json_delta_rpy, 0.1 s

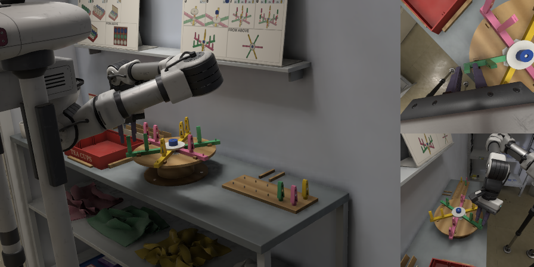R 540 164 142, 13 21 -97, 86 -52 0, 26. Base. Camera -351 -1126 642, 65 70 -31, 71 -70 -7

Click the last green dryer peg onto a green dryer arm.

{"arm": {"position": {"x": 0.2, "y": -3.5, "z": 19.3}, "rotation": {"roll": 0.0, "pitch": 0.1, "yaw": -0.5}}}
